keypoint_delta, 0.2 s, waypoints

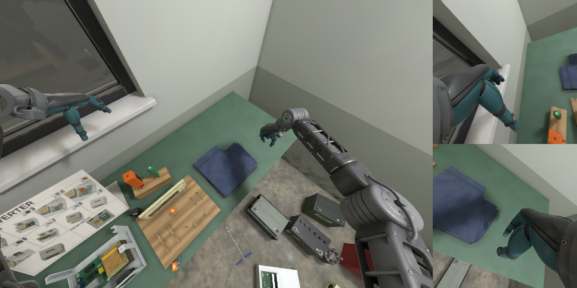R 269 647 400, 20 95 -25, -59 31 74, 17, tips 15 24 124, 15 69 125, 7 44 74, -10 41 66. L -393 366 303, 0 100 0, -20 0 -98, 96, tips 15 12 123, 21 -106 124, 4 -106 125, -13 -107 122. Base. Head 11 59. Camera 828, 0 86 52, 100 0 0

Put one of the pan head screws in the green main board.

R500500500499501503504498496t500500500i500500500m500500500r500500499 L500500499501501502501500502 B507511472 E500500
